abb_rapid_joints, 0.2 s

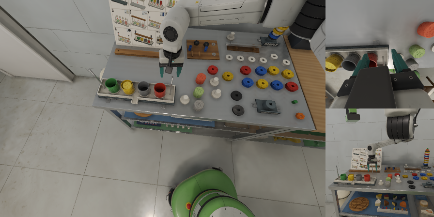R joints 47 84 -107 90 -97 73 -114, 811 -7 111, 0 0 -100, -38 -93 0, 67. Torso joints 489. Base. Head -24 69. Camera 493 172 583, 33 -15 -93, -41 -91 0
MoveAbsJ [47.4,83.5,-107.2,89.7,-96.7,72.6,-113.5], vmax, fine, tool0;
g_MoveTo 66.6;
Set_torso [488.6];
Set_base [0.0,0.0,0.0];
Set_head [-24.0,68.7];

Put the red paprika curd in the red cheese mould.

MoveAbsJ [54.1,84.7,-108.6,91.6,-96.3,71.6,-120.4], vmax, fine, tool0;
Set_base [-0.1,0.1,0.0];
